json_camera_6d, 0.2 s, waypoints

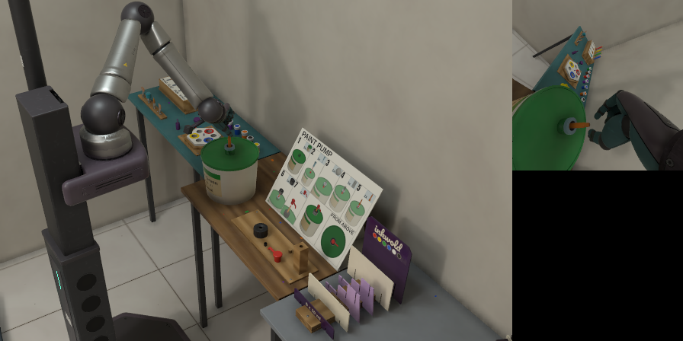R -96 -139 2242, 45 55 70, -31 -64 70, 11, tips 15 28 125, 15 66 126, 6 43 70, -10 40 64, -22 39 58. Base. Camera 1439, 0 -82 -58
{"arm": {"position": [-0.096, -0.139, 2.242], "rotation": [-0.834, 0.539, 0.117, -0.315, -0.639, 0.701], "gripper": 0.011, "thumb": [0.015, 0.028, 0.125], "index": [0.015, 0.066, 0.126], "middle": [0.006, 0.043, 0.070], "ring": [-0.010, 0.040, 0.064], "little": [-0.022, 0.039, 0.058]}, "base": [0.000, 0.000, 0.000]}

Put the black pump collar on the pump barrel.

{"arm": {"position": [-0.096, -0.157, 2.228], "rotation": [-0.834, 0.539, 0.117, -0.314, -0.639, 0.702], "gripper": 0.010, "thumb": [0.015, 0.028, 0.124], "index": [0.016, 0.066, 0.125], "middle": [0.006, 0.043, 0.072], "ring": [-0.010, 0.040, 0.066], "little": [-0.021, 0.039, 0.059]}, "base": [0.000, 0.000, 0.000]}
